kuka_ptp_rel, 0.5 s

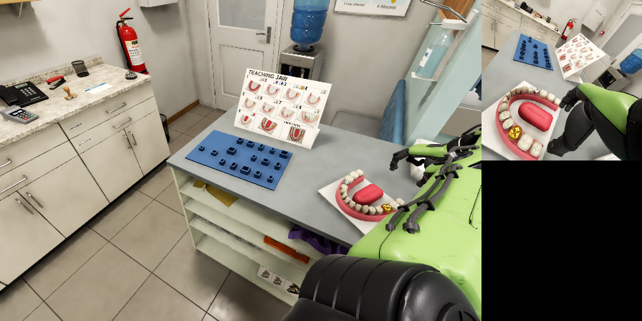R joints -52 81 8 77 92, 124 -784 159, 1 5 -100, 98 -21 0, 69, tips 15 5 125, 23 89 125, 6 89 125, -10 41 66. Torso joints 782. Base. Head -42 42. Camera 111 -56 665, 55 -50 -67, -67 -74 0

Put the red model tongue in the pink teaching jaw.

PTP_REL {A1 -0.25, A2 -0.07, A3 -0.51, A4 0.22, A5 0.11}
GRIP(68.9)
